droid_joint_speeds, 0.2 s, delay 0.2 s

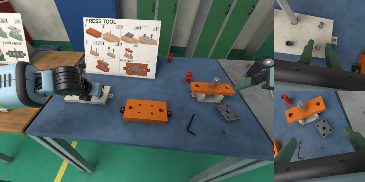R joints 97 65 -47 129 -113 100 61, 490 -326 202, 54 -8 -84, -13 -99 0, 110. L joints 109 54 -91 119 50 -72 -110, 553 234 53, 56 -2 -83, -4 -100 0, 28. Torso joints 400. Base. Head 7 46. Camera 196 10 456, 69 8 -72, 12 -99 0

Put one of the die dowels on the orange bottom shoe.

[0.00, 0.00, 0.00, 0.00, 0.00, 0.00, 0.00, 0.00, -0.02, 0.00, -0.01, 0.00, -0.02, 0.01, 0.01, 0.75, 0.000, 0.000, 0.000, 0.00, 0.00, 0.00]
